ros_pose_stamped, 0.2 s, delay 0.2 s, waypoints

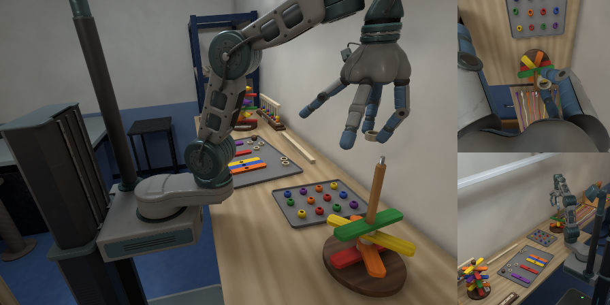R 519 -236 315, 0 0 -100, 64 -77 0, 139, tips 0 -126 136, 32 0 163, 0 32 163, -126 0 136. Base. Camera 178 -643 498, 14 90 -42, 98 -19 -8
pose: {position: {x: 0.5188, y: -0.2358, z: 0.3153}, orientation: {x: -0.940, y: -0.343, z: 0.000, w: 0.002}}
gripper: {position: 0.1393}
thumb: {thumb_x: 0.0000, thumb_y: -0.1264, thumb_z: 0.1356}
index: {index_x: 0.0323, index_y: 0.0000, index_z: 0.1633}
middle: {middle_x: 0.0000, middle_y: 0.0319, middle_z: 0.1633}
ring: {ring_x: -0.1257, ring_y: 0.0000, ring_z: 0.1360}
base: {forward: 0.0000, left: 0.0000, turn_left: 0.000}

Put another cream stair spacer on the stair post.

pose: {position: {x: 0.5220, y: -0.3161, z: 0.3141}, orientation: {x: -0.938, y: -0.346, z: -0.001, w: 0.001}}
gripper: {position: 0.1377}
thumb: {thumb_x: 0.0000, thumb_y: -0.1257, thumb_z: 0.1351}
index: {index_x: 0.0295, index_y: 0.0000, index_z: 0.1627}
middle: {middle_x: 0.0000, middle_y: 0.0291, middle_z: 0.1627}
ring: {ring_x: -0.1268, ring_y: 0.0000, ring_z: 0.1352}
base: {forward: 0.0004, left: 0.0000, turn_left: 0.000}
